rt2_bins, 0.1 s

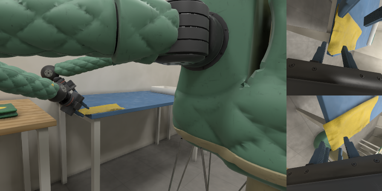R 769 208 853, -32 -55 -77, -1 -81 59, 49. L 692 201 815, 30 -75 -58, -1 -61 79, 41. Base. Camera -145 581 1040, 70 -70 -14, -70 -71 4

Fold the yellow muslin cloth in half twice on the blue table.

0 128 128 128 128 128 128 141 127 126 127 128 128 128 176 128 128 128
